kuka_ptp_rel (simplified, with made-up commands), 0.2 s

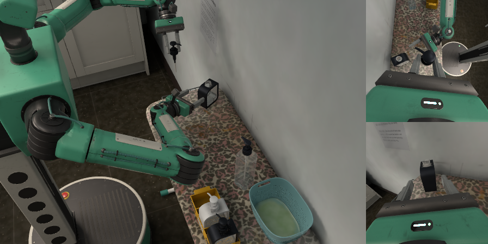R joints 66 20 -106 103 -26 -60 -77, 612 78 830, 86 47 -20, 48 -88 0, 76. L joints 83 52 -75 102 -61 73 128, 564 160 1029, -10 -64 -76, -99 15 0, 31. Torso joints 596. Base. Camera 235 -1018 1882, 19 67 -72, 94 -34 -6

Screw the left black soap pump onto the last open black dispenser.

L: GRIP(21.6)
